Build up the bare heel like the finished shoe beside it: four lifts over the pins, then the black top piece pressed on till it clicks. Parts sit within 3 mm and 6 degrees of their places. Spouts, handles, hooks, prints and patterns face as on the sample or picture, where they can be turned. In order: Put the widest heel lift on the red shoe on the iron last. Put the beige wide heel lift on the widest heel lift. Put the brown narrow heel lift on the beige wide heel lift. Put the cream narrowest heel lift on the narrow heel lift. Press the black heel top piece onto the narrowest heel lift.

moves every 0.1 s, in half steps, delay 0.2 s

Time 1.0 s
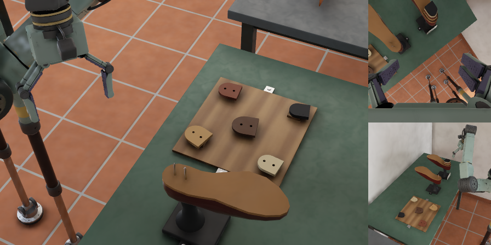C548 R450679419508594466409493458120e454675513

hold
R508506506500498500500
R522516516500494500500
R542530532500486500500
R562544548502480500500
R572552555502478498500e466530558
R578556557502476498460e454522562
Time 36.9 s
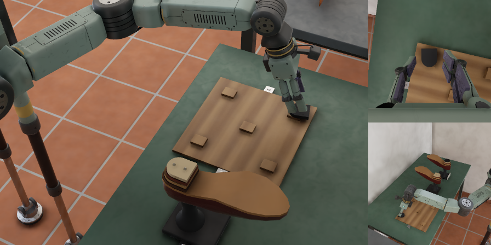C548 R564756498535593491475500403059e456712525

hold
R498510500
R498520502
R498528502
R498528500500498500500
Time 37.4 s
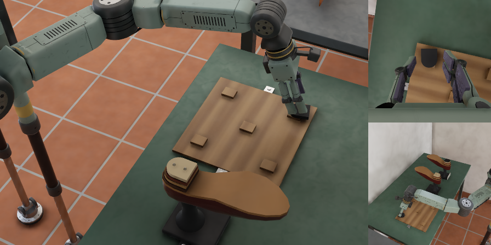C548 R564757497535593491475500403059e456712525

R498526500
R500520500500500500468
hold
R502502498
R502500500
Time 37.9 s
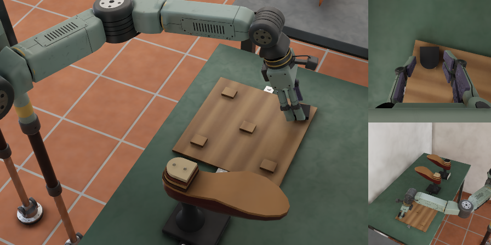C548 R563764498535593491476500403057e455716526

hold
hold
hold
hold
hold
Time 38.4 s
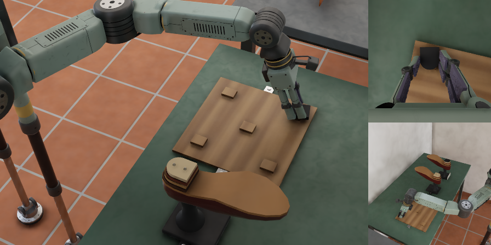C548 R564764498535593491476500403041e455716526

R500482500
R496460496
R484434484
R470424468500502500500
R454426450500506500500e482472516
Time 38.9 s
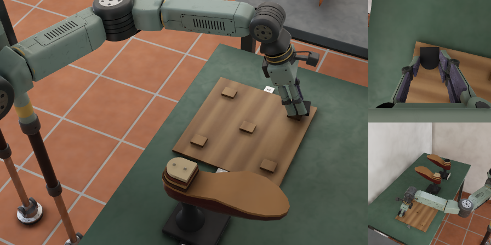C548 R563758497535593491476500403041e455714526

R442440436498506500500
R433446430498506502500
R431448429500508502500
R433450428500508502500
R431448427500508502500
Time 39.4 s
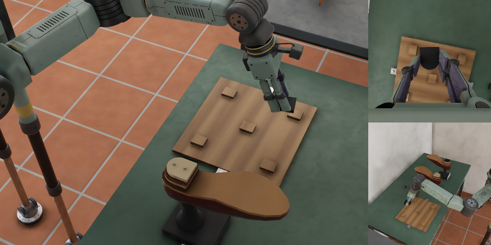C548 R549741483535593490472500404041e450706530

R431448429500508502500
R431448429498508502500
R433450428498506502500
R433450428500506502500
R433450426500508500500
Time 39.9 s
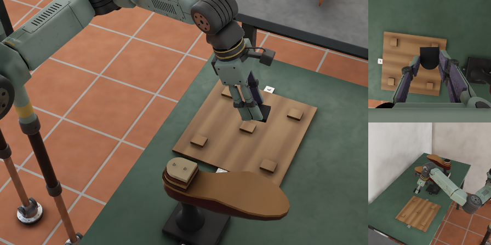C548 R531728464534593487465500406041e448698531

R431452425500508500500
R431458427498506502500
R427466425498506502500
R425478421500508502500e516478474
R425488421500508500500e520482470
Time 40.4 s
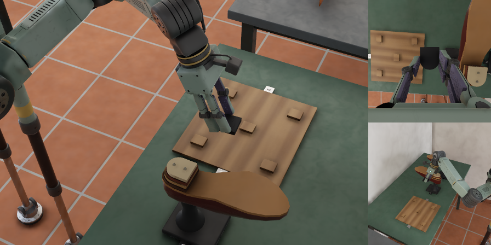C548 R513716445533593485460500408041e448689528

R427500423500506500500
R435508432500504502500
R452516448500504502500
R470520466
R486514484498502500500
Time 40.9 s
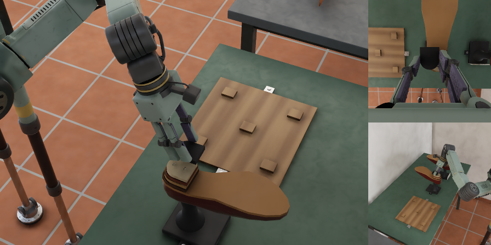C548 R496714427533593484455501410041e453683520

hold
hold
hold
R500506502
R500512502500502500500
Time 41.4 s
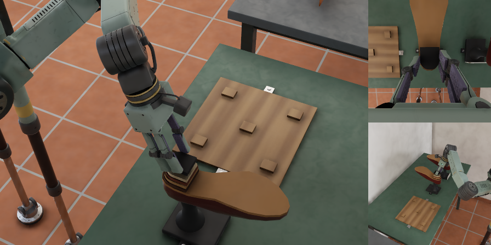C548 R492717423532593483454500411041e454683518

R500514502
R500514500
R500516500
R500518500
R500526500
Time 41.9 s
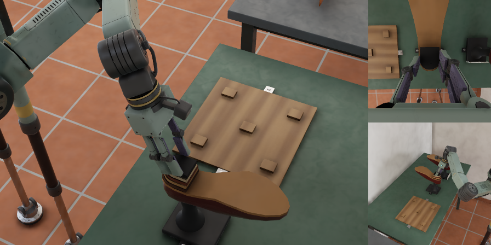C548 R492719423532593483453500412041e454684519

R500532500
hold
hold
R502518500
R502508500
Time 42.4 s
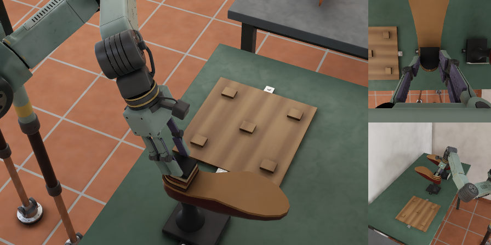C548 R492720423534592482453500412041e454685520

R502502500
R500498500
hold
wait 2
R500498500500500500510
R500498500500500500509
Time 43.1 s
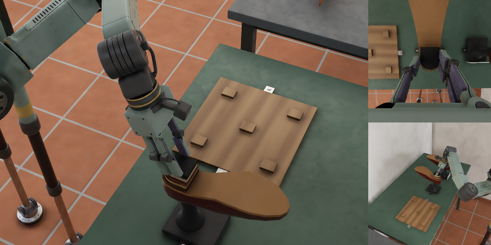C548 R492720423532593483453500412040e454685519

hold
hold
R500492500500500502513
R500478500
R494458502500500500520
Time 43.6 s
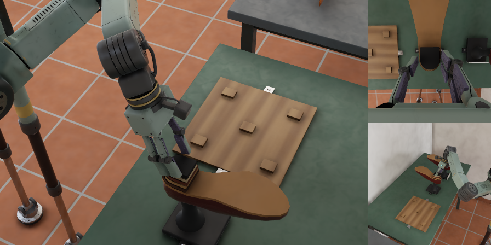C548 R492719423532593483453500412050e454684519

R484442508
R468436518
R448442526
R436450532
R434458532
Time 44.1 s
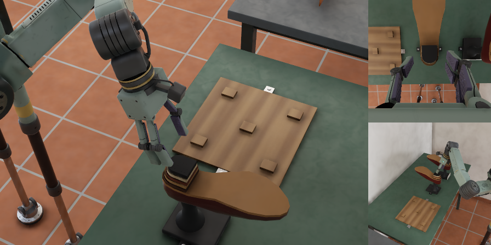C548 R489708425532593483453500412070e451679519

R446468526
R462480520
R480490512
R492496504
hold
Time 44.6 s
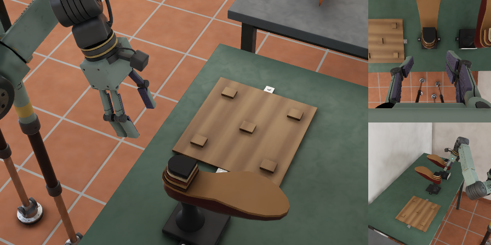C548 R474698432533593483453500412070e444676525

hold
hold
hold
hold
hold
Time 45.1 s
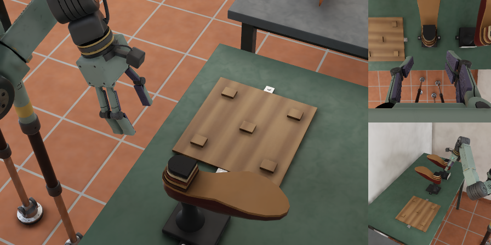C548 R473697432532593483453500412070e443676525

hold
hold
hold
hold
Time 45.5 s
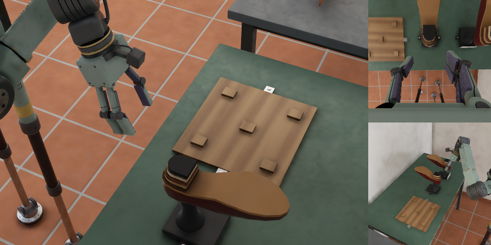C548 R473697432532593483453500412070e443676525

hold
hold
hold
hold
hold
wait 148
done
